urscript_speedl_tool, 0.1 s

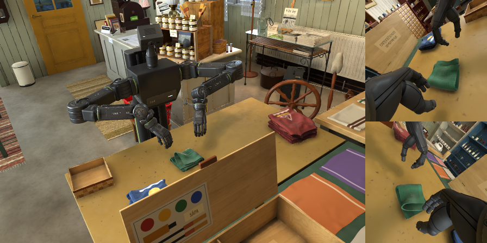R -145 778 1091, 0 100 0, 93 0 -38, 26, tips 13 20 104, 17 59 105, 3 59 105, -10 59 102, -23 61 92. L 19 777 1171, 0 100 -1, 11 1 99, 27, tips 13 -20 104, 18 -59 105, 3 -59 105, -10 -60 102, -23 -61 92. Base. Camera 888, -4 52 86, 100 8 0

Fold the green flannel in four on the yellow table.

speedl(in_tool([-0.004, 0.003, 0.001, 0.00, 0.00, 0.00]), a=5) # right
rq_move(170) # right
set_thumb([0.000, 0.000, 0.000]) # right
set_index([0.000, 0.000, 0.000]) # right
set_middle([0.000, 0.000, 0.000]) # right
set_ring([0.000, 0.000, 0.000]) # right
set_little([0.000, 0.000, 0.000]) # right
speedl(in_tool([0.001, 0.007, 0.009, -0.01, -0.01, -0.05]), a=5) # left
rq_move(170) # left
set_thumb([0.000, 0.000, 0.000]) # left
set_index([0.000, 0.000, 0.000]) # left
set_middle([0.000, 0.000, 0.000]) # left
set_ring([0.000, 0.000, 0.000]) # left
set_little([0.000, 0.000, 0.000]) # left
set_base([0.000, 0.000, 0.00])
